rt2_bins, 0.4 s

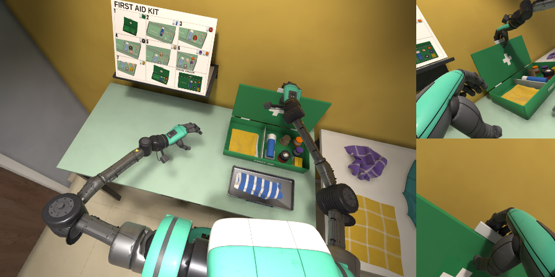R 793 -87 276, 55 1 -84, 84 0 55, 44, tips 15 18 124, 21 77 125, 4 76 125, -13 77 121, -27 79 109. L 489 265 194, 29 -58 -77, -75 36 -55, 73, tips 15 -2 125, 21 -90 125, 4 -90 125, -13 -92 122, -28 -92 108. Base. Camera 60 136 1019, 48 7 -87, 24 -97 5

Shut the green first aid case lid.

0 120 128 129 128 126 128 138 128 128 128 128 128 128 128 128 128 128 128 128 128 129 128 128 128 128 128 128 128 61 128 128 128 128 128 128 128 128 128 128 128 128 128 128 128 128 128 128
